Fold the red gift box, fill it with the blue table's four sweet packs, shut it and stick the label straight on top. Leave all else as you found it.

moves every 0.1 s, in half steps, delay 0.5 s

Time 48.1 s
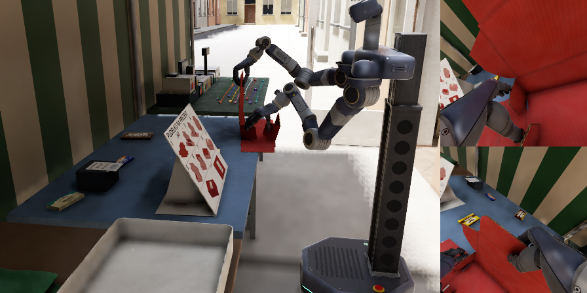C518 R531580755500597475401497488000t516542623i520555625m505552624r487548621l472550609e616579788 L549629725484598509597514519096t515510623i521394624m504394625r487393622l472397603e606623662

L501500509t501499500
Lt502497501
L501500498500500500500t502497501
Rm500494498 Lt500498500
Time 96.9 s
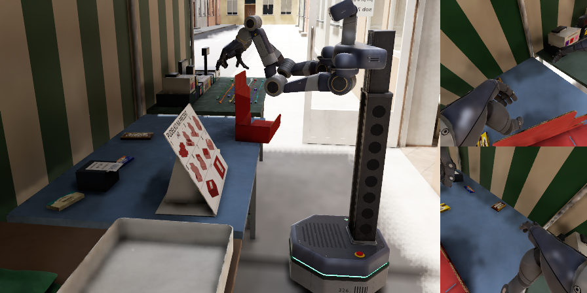C518 R521571812502597474401500489096t515464607i521629607m504630608r487631604l469625583e602572847 L518556753506597525597500477037t515479624i521427625m504427625r488426622l473424609e570576718

hold
hold
R528512499502500501500 L519504507501512498500
R556526505504500501500 L536508519499524496500e487506472
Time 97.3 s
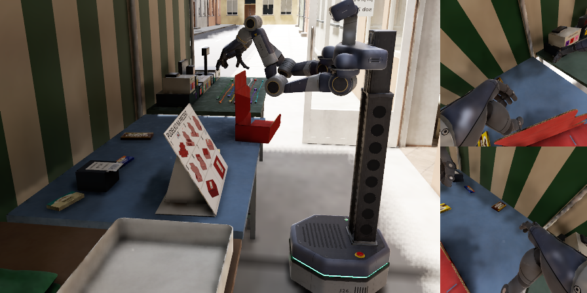C518 R521571812502597474401500489096t515464607i521629607m504630608r487631604l469625583e602572847 L518556753506597525597500477037t515479624i521427625m504427625r488426622l473424609e570576718

R578536508506502500500 L545516524498530493500e474510442
R590542504506502500500 L542528519498528493500e480518448
R594546503506500500500 L528546510500518494500e495538471
R595546506507500498500 L516558503501508496500
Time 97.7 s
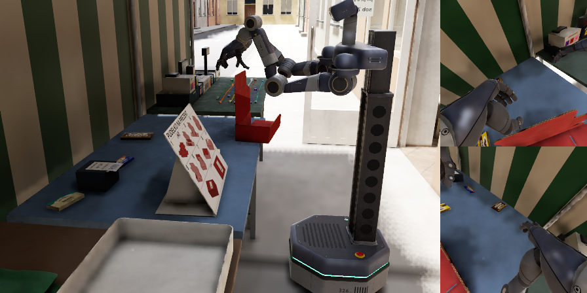C518 R525573812502597475401499489096t515464607i521630607m504630608r487631604l469625583e603574848 L520556754508596525596499471037t515479624i521427625m504427625r488426622l473424609e570576718

R595550506507500498500 L509556499
R588548503506500500500e573550504 L505542498
R555528500504500499500 L503522497
R520508498
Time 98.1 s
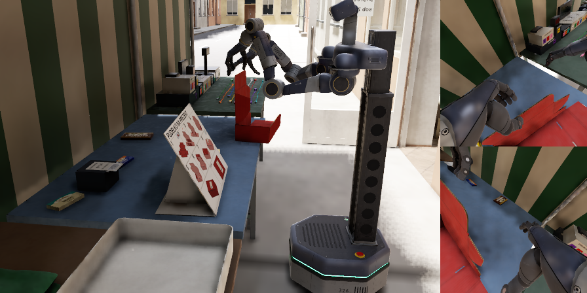C518 R541581814501598479400499490096t515464607i521630607m504630608r487631604l469625583e617585853 L528562758516596521590495456037t515479624i521427625m504427625r488426622l473424609e566581709

hold
hold
hold
hold
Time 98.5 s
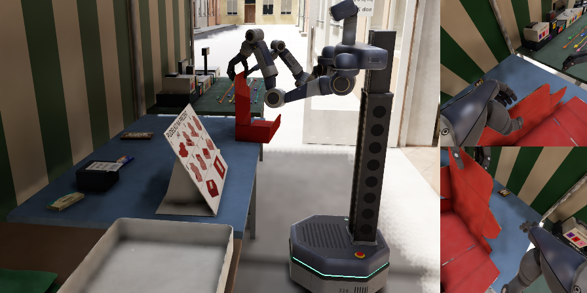C518 R559591815500599484400499491096t515464607i521629607m504630608r487631604l469625583e631595855 L529572758517596522589495455037t515479624i521427625m504427625r488426622l473424609e568589708

hold
R502498501 L505498498
R502498501 L503498497
hold
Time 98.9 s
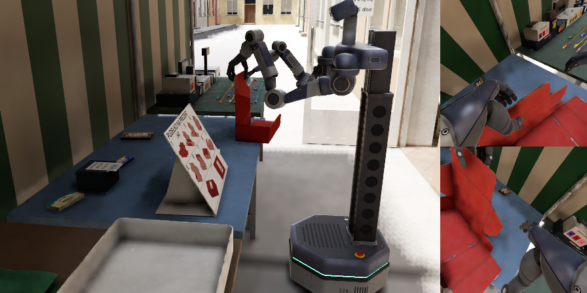C518 R558591815501599484400500491096t515464607i521629607m504630608r487631604l469625583e631595855 L528572758517596522589494455037t515479624i521427625m504427625r488426622l473424609e568589708

hold
R530534498502500501500 L503508497t500496500i500504500m500504500r500505500l500504500
R553572500504500499500 L503518497
R546592497 L505522498t500496500i500504500m500504500r500505500l500504500
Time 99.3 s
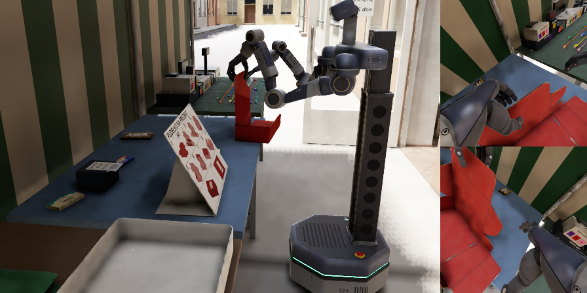C518 R559591815501599484400500491096t515464607i521629607m504630608r487631604l469625583e631595855 L529572758517596522589495455037t515479624i521427625m504427625r488426622l473424609e568589708

R524598493502500501500e559578453 L505520498t500496500i500504500m500504500r500505500l500504500
R505596491e550568450 L501522496i500504500m500504500r500505500l500505500
R497588490e537560449 L501522496t500497500i500504500m500504500r500505500l500505500
R496572492 L501512498t500496500i500504500m500504500r500505500l500505500
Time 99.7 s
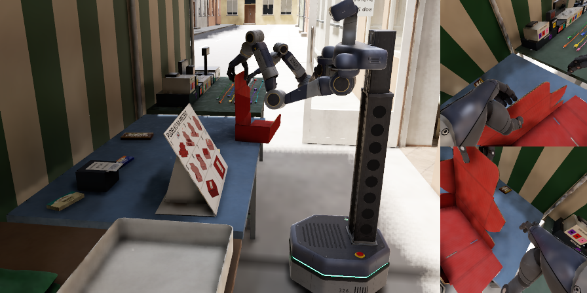C518 R564599816501599485400500491096t515464607i521630607m504630608r487631604l469625583e638603852 L529574758517596522589495455031t515476624i521430625m504430625r488430622l473427609e569591708

R498554495 Lt500496500i500504500m500504500r500505500l500505500
R499528497 Lt500496500i500504500m500504500r500505500l500505500
R501508498 Lt500496500i500504500m500505500r500505500l500505500
L503500497t500496500i500504500m500505500r500505500l500506500
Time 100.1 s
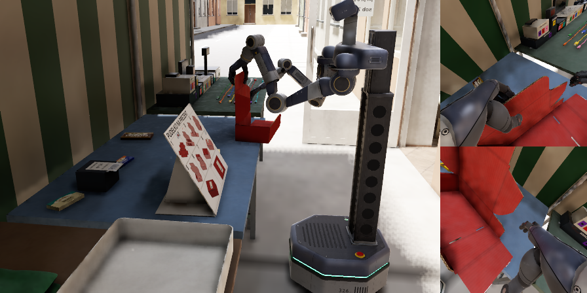C518 R566622814501599486400500491096t515464607i521630607m504630608r487631604l469625583e649618841 L529579758517596522589494455022t515472624i521436625m504435625r488437622l473433609e570595707

Lt500496500i500505500m500505500r500506500l500506500
Lt500496500i500505500m500505500r500505500l500506500
Lt500496500i500505500m500505500
Lt500495500i500505500m500505500
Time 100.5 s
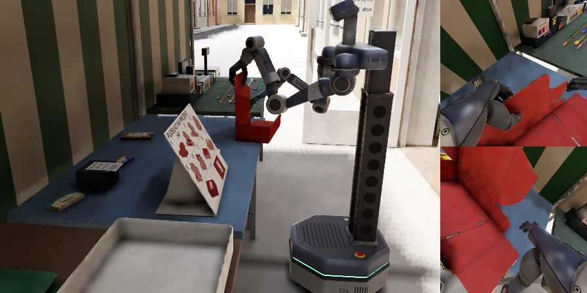C518 R566628814501599486400500491096t515464607i521630607m504630608r487631604l469625583e652623836 L529579758517596522589495455013t515468624i521440625m504440625r488443622l473439609e570595707

Lt500495499i500503499m500501500r500503500l500503500
L501498498t502483493i499509496m500503498
L501500498t503472486i498515493m501506496
Lt504470484i498517491m501507495r501504498
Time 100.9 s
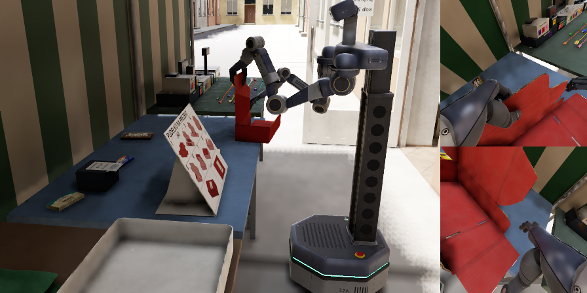C518 R566628814501599486400500491096t515464607i521630607m504630608r487631604l469625583e652623836 L529579758517596522589495455002t515463624i521446626m504447625r487449622l473446610e570596707

Lt503470485i499519491m501509495r501506497l500502500
hold
Lm500508497
R497498501502498501500 L501498496500498500500
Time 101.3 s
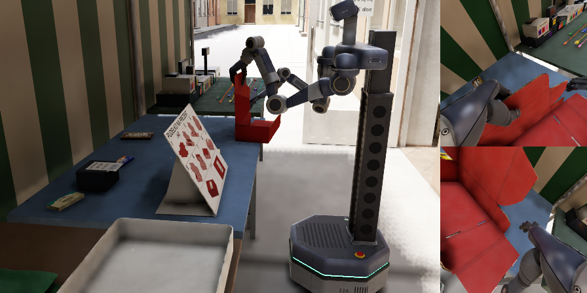C518 R566628814501599486400500491096t515464607i521630607m504630608r487631604l469625583e652623836 L529579758517596522589495455000t516460623i520446625m504448625r487451622l473449610e570596707

R489498507500494500500 L501496496500494500500
R479498512500488500500 L501496498502488501500
R469500517500484500500 L503498499502484501500
R467498516500484500500 L503500497500484500500
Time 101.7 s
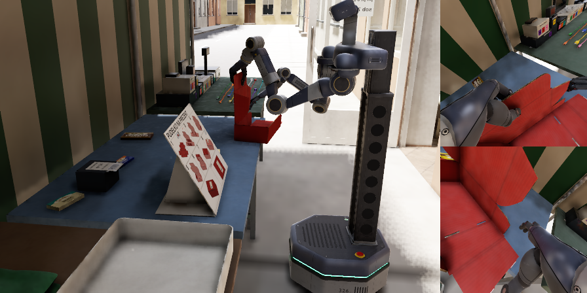C518 R566628814501599486400500491096t515464607i521630607m504630608r487631604l469625583e652623836 L529579758517596522589495455000t517460624i524447625m505449625r487452622l473451610e570596707

R472498513500486500500 L503500497500486500500
R480498508501490503500 L503500497500490500500
hold
R501498498500500500500
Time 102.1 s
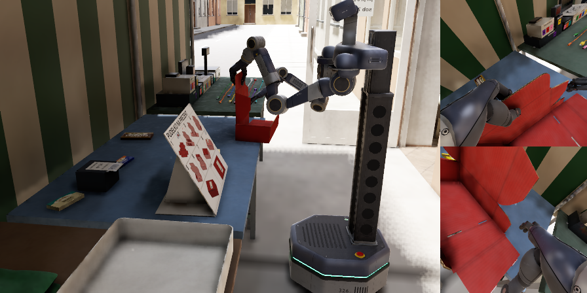C518 R561628817503599486402500482096t515464607i521630607m504630608r487631604l469625583e648620839 L529579758515596524593495462000t517460624i524447625m504449625r487452622l473451610e571596707

R503498499
hold
R501508492500502500500 L498502499
R496526482500504500500 L494512500499504497500
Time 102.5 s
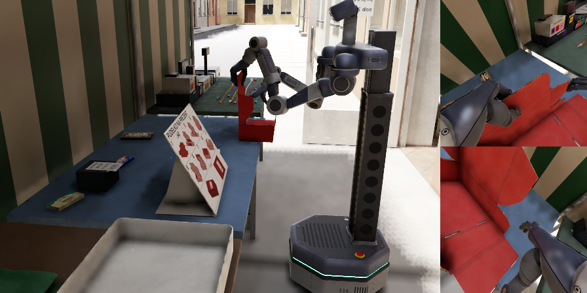C518 R556628819503599487403500475096t515464607i521630607m504630608r487631604l469625583e644618842 L529579758513596524595495469000t517460624i524447625m504450625r487452622l473451610e571597708

R494532468500506500500e502518484 L494514498499506496500
R494524456502506501500e496514486 L499514497t500470484i496519490r501505498
R495512454502506501500
R496504456500504500500
R498500470500504500500
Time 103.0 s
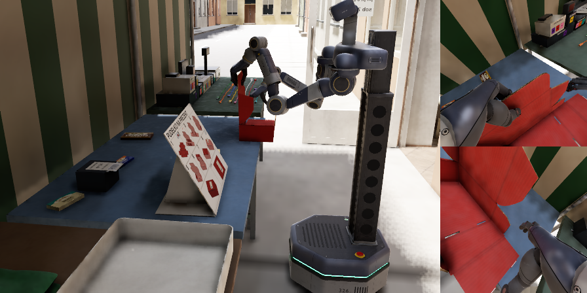C518 R556629818503599486403500476096t515464607i521630607m504630608r487631604l469625583e645620840 L528580758513596524595495469000t517460624i524447625m504450625r487452621l473451610e571596707

hold
R501498496
hold
hold
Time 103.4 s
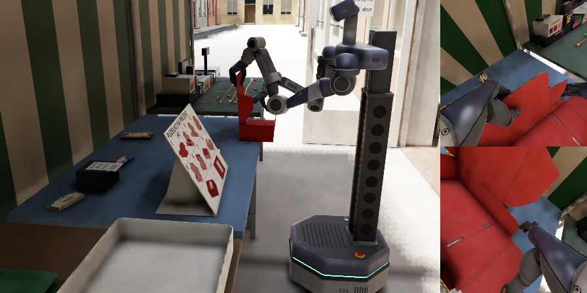C518 R555634809503599487402500481096t515464607i521630607m504630608r487631604l469625583e643622837 L528580758514596524594494467000t517460623i520447625m504450624r487453621l473451610e571596707

Lt500471485i499518491
hold
R499500497
hold
hold
